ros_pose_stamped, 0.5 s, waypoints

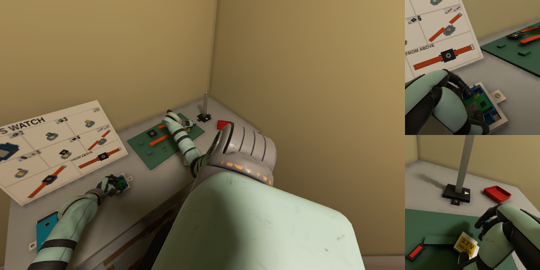R 357 -623 831, 30 -35 -89, -77 -64 0, 30, tips 13 10 91, 13 68 92, 6 36 62. L 465 -173 817, -21 -47 -86, -89 45 -3, 17, tips 14 -18 91, 14 -59 93, 5 -37 56. Base. Head -67 46. Camera 55 -76 1440, 23 -64 -74, -92 -39 6
right_pose: {position: {x: 0.3568, y: -0.6228, z: 0.8312}, orientation: {x: 0.881, y: -0.410, z: 0.213, w: 0.098}}
right_gripper: {position: 0.0301}
right_thumb: {thumb_x: 0.0128, thumb_y: 0.0097, thumb_z: 0.0911}
right_index: {index_x: 0.0128, index_y: 0.0684, index_z: 0.0917}
right_middle: {middle_x: 0.0057, middle_y: 0.0365, middle_z: 0.0624}
left_pose: {position: {x: 0.4653, y: -0.1733, z: 0.8171}, orientation: {x: 0.500, y: -0.824, z: 0.152, w: 0.218}}
left_gripper: {position: 0.0170}
left_thumb: {thumb_x: 0.0139, thumb_y: -0.0184, thumb_z: 0.0908}
left_index: {index_x: 0.0142, index_y: -0.0589, index_z: 0.0925}
left_middle: {middle_x: 0.0052, middle_y: -0.0370, middle_z: 0.0558}
base: {forward: 0.0000, left: 0.0000, turn_left: 0.000}
head: {pan: -1.169, tilt: 0.804}

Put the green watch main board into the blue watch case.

right_pose: {position: {x: 0.3568, y: -0.6229, z: 0.8311}, orientation: {x: 0.881, y: -0.410, z: 0.213, w: 0.098}}
right_gripper: {position: 0.0306}
right_thumb: {thumb_x: 0.0125, thumb_y: 0.0098, thumb_z: 0.0911}
right_index: {index_x: 0.0132, index_y: 0.0685, index_z: 0.0917}
left_pose: {position: {x: 0.4654, y: -0.1733, z: 0.8168}, orientation: {x: 0.499, y: -0.825, z: 0.152, w: 0.217}}
left_gripper: {position: 0.0202}
left_thumb: {thumb_x: 0.0140, thumb_y: -0.0159, thumb_z: 0.0908}
left_index: {index_x: 0.0143, index_y: -0.0605, index_z: 0.0925}
left_middle: {middle_x: 0.0052, middle_y: -0.0370, middle_z: 0.0556}
head: {pan: -1.167, tilt: 0.804}
